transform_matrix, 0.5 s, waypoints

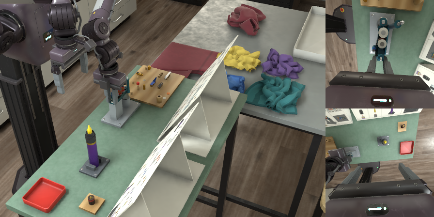R 442 -289 328, 0 0 -100, 0 -100 0, 110. L 439 -94 110, 1 0 -100, 100 1 1, 19. Base. Camera 1134 -1083 1047, -34 69 -63, 90 44 0
right matrix: 1.000 0.000 -0.002 0.442 0.000 -1.000 0.001 -0.289 -0.002 -0.001 -1.000 0.328; gripper: 0.110
left matrix: -0.010 1.000 0.005 0.439 1.000 0.010 0.005 -0.094 0.005 0.005 -1.000 0.110; gripper: 0.019
base: 0.000 0.000 0.000

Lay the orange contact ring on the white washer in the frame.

right matrix: 1.000 0.000 -0.001 0.441 0.000 -1.000 0.000 -0.290 -0.001 0.000 -1.000 0.328
left matrix: -0.011 1.000 -0.002 0.444 1.000 0.011 0.003 -0.086 0.003 -0.002 -1.000 0.176; gripper: 0.024
base: 0.000 0.000 -0.001
